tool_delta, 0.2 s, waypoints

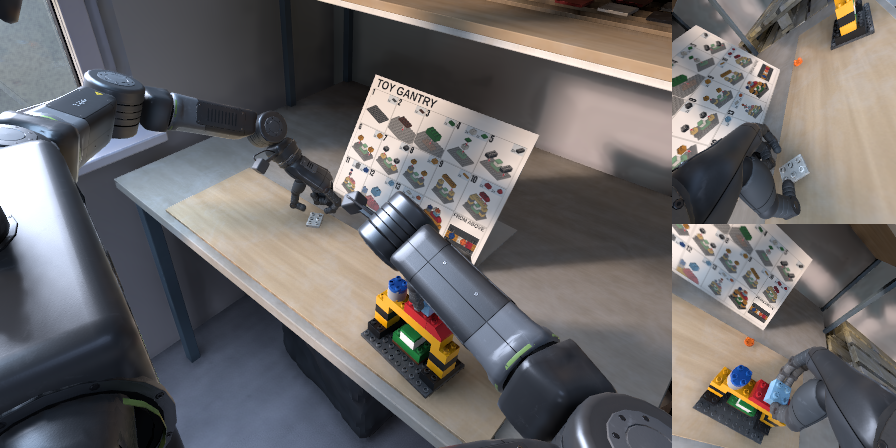R 144 545 494, 0 100 0, 78 0 62, 26, tips 15 25 124, 23 66 125, 6 66 125, -10 42 56, -22 42 50. L -48 673 867, 0 100 0, -98 0 20, 26, tips 16 -19 107, 16 -76 107, 7 -44 74, -10 -40 66, -21 -39 60. Base. Camera 705, 0 63 78, 100 0 0

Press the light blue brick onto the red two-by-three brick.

R500499501500500500485t502524493i499488496m500488496r500500500l500500500 L500500500500500500499t500500500i500500500m500500500r500500500l501500499 B500500500
